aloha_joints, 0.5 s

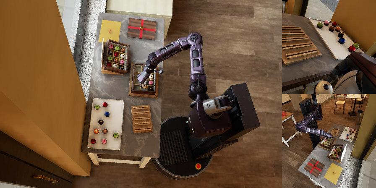R joints 83 108 -104 120 114 -39 -26, 314 -336 887, -9 27 -96, 90 43 3, 13, tips 13 22 105, 12 57 106, 6 37 58, -8 34 52, -18 33 46. Torso joints 626. Base. Camera 610 319 2683, -14 -32 -94, -98 20 8
[1.454, 1.879, -1.813, 2.101, 1.997, -0.683, -0.461, 0.16, 0.013, 0.022, 0.105, 0.012, 0.057, 0.106, 0.006, 0.037, 0.058, -0.008, 0.034, 0.052, -0.018, 0.033, 0.046, 0.626, 0.000, 0.000, 0.000]

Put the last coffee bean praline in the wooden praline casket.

[1.447, 1.867, -1.822, 2.094, 1.991, -0.669, -0.462, 0.00, 0.013, 0.027, 0.104, 0.013, 0.052, 0.105, 0.005, 0.037, 0.059, -0.008, 0.034, 0.052, -0.017, 0.033, 0.046, 0.626, 0.000, 0.000, 0.000]
